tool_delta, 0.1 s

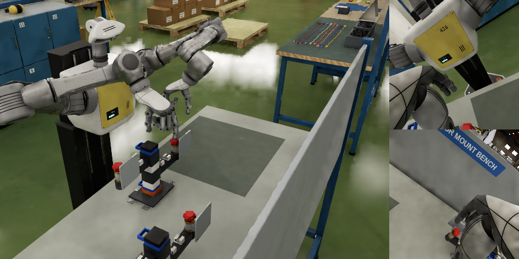R -97 583 1005, 0 100 0, 86 0 -51, 54, tips 11 3 134, 16 99 135, 7 47 80, -11 44 71. L -64 663 1325, 3 100 -1, 95 -3 -32, 79, tips 11 -3 134, 25 -99 136, 7 -99 135, -10 -43 71. Base. Camera 940, 1 50 87, 100 -1 0

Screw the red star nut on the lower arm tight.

R500500500500500500499t500501500i500500500m500499499r500500500 L507499488501501470499t500499500i500500500m500500500 B500500500
